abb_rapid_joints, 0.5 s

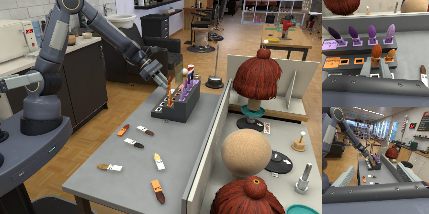R joints 40 -13 26 126 76 79 47, 342 -88 358, 30 95 -7, 93 -27 24, 110. L joints 4 19 -46 106 77 35 62, 494 475 134, 76 -3 -65, -11 -99 -8, 21. Torso joints 467. Base. Camera 836 -460 559, -32 82 -48, 93 36 -2
T_ROB_R: MoveAbsJ [39.7,-12.6,26.4,126.2,75.8,78.6,47.4], vmax, fine, tool0;
T_ROB_R: g_MoveTo 110.0;
T_ROB_L: MoveAbsJ [3.8,18.6,-45.9,105.8,77.5,35.2,62.1], vmax, fine, tool0;
T_ROB_L: g_MoveTo 20.6;
Set_torso [467.0];
Set_base [0.0,0.0,0.0];

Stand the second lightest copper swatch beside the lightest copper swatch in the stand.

T_ROB_L: MoveAbsJ [11.7,24.4,-39.7,107.0,101.9,40.3,47.0], vmax, fine, tool0;
T_ROB_L: g_MoveTo 0.4;
Set_base [0.0,0.2,0.0];
